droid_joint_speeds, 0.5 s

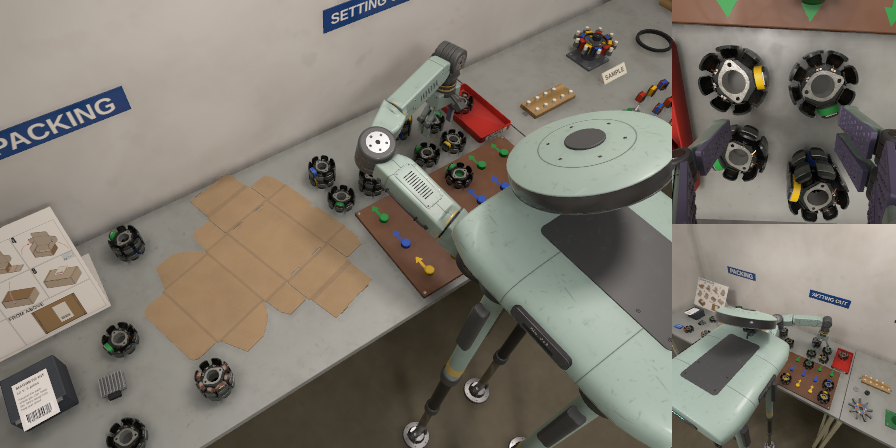R joints -18 103 82 92 76 98 103, 691 -259 100, -1 0 -100, -3 100 0, 93. Torso joints 565. Base. Camera -113 639 1225, 48 -32 -82, -55 -83 0

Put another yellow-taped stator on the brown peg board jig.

[0.07, -0.05, 0.13, -0.67, 0.14, 0.00, 0.15, 0.23, 0.002, 0.000, 0.000, 0.000]
